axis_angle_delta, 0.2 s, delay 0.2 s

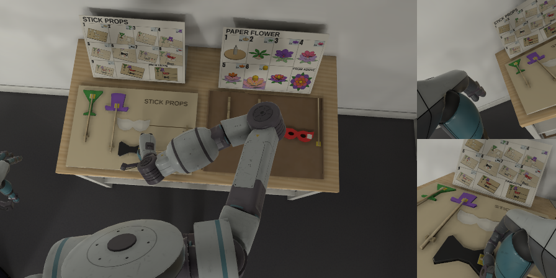R 508 56 30, 6 31 -95, 97 -24 -2, 0, tips 24 48 133, 28 66 136, 9 54 93. L 403 465 271, 0 0 -100, -100 0 0, 119, tips 21 14 152, 30 -130 154, 6 -130 154. Base. Camera 162 -167 1504, 23 -4 -97, -13 -99 1

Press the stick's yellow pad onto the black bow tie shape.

right position: 0.0 0.0 -0.2; rotation: 0.81 -0.57 0.13 0.1; gripper: 0.0; thumb: 0.1 0.2 -0.2; index: 0.0 -0.2 -0.1; middle: 0.0 0.0 -0.6
left position: 0.0 0.0 0.0
base: 0.0 0.0 0.0
